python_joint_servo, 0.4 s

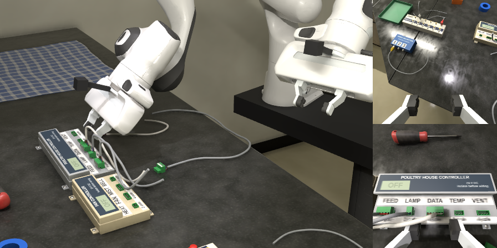R joints -16 52 33 81 -88 30 -100, 869 -232 68, 69 -14 -71, -20 -98 0, 38. L joints -63 7 78 128 -75 24 -93, 651 201 201, 70 12 -71, 18 -98 0, 43. Camera 1434 773 598, -58 -70 -42, -76 65 -2
right.servo_j([-0.279, 0.902, 0.583, 1.412, -1.532, 0.523, -1.740])
right.gripper.move(0.038)
left.servo_j([-1.100, 0.130, 1.367, 2.236, -1.310, 0.415, -1.624])
left.gripper.move(0.043)

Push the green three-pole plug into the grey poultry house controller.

right.servo_j([-0.367, 0.689, 0.642, 1.659, -1.348, 0.674, -1.633])
right.gripper.move(0.024)
left.servo_j([-1.096, 0.134, 1.365, 2.234, -1.313, 0.419, -1.623])
